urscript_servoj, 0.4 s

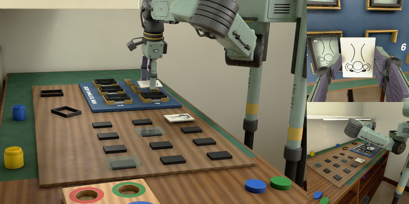R joints -54 109 73 140 64 76 -87, 495 -146 874, -1 -17 -99, -1 -99 17, 55. Torso joints 580. Base. Camera 899 1250 1209, -28 -92 -27, -96 28 2
servoj([-0.9439, 1.9062, 1.2696, 2.4394, 1.1158, 1.3343, -1.5160])
rq_move(138)
set_torso([0.580])
set_base([0.000, 0.000, 0.0000])

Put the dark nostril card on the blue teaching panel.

servoj([-0.7566, 1.8798, 1.3296, 2.3854, 1.1922, 1.3169, -1.6431])
rq_move(150)
